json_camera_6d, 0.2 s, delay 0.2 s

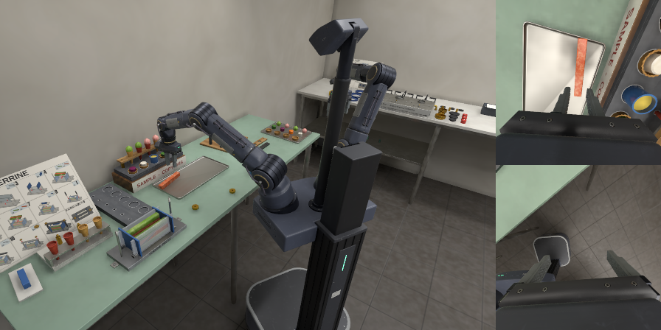R 484 -284 1653, -3 86 50, 90 -20 40, 110. L -388 -6 1551, -3 86 50, -90 -24 36, 30. Base. Camera 888, 3 -86 -50
{"right": {"position": [0.484, -0.284, 1.653], "rotation": [-0.445, -0.462, 0.767, 0.895, -0.201, 0.398], "gripper": 0.110}, "left": {"position": [-0.388, -0.006, 1.551], "rotation": [-0.434, 0.443, -0.784, -0.900, -0.238, 0.364], "gripper": 0.030}, "base": [0.000, 0.000, 0.000]}

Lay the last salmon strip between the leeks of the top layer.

{"right": {"position": [0.484, -0.284, 1.653], "rotation": [-0.445, -0.462, 0.767, 0.895, -0.201, 0.398], "gripper": 0.110}, "left": {"position": [-0.389, -0.001, 1.554], "rotation": [-0.435, 0.444, -0.783, -0.900, -0.240, 0.364], "gripper": 0.030}, "base": [0.000, 0.000, 0.000]}
